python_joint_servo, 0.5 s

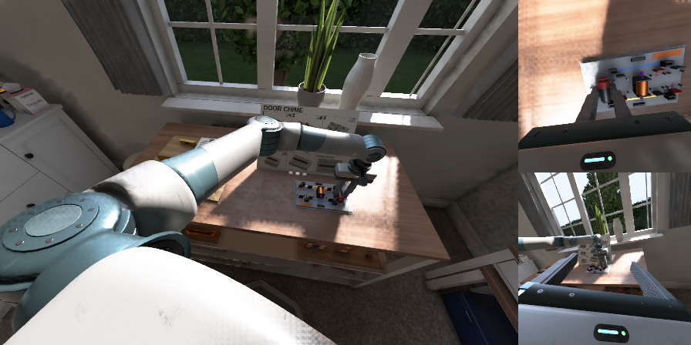R joints -36 25 77 131 -50 77 -26, 280 -446 314, 77 63 -7, 57 -73 -38, 128. L joints 75 4 -90 70 -104 84 -91, 643 -64 27, 0 0 -100, -36 93 0, 30. Torso joints 689. Base. Head 30 50. Camera 121 36 651, 56 32 -76, 49 -87 0
right.servo_j([-0.623, 0.432, 1.336, 2.291, -0.868, 1.343, -0.447])
right.gripper.move(0.128)
left.servo_j([1.301, 0.064, -1.568, 1.229, -1.819, 1.469, -1.592])
left.gripper.move(0.030)
torso.move(0.689)
base.move(0.000, 0.000, 0.000)
head.move(0.516, 0.865)

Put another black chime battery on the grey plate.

left.servo_j([1.358, 0.097, -1.537, 1.306, -1.776, 1.530, -1.528])
head.move(0.514, 0.865)
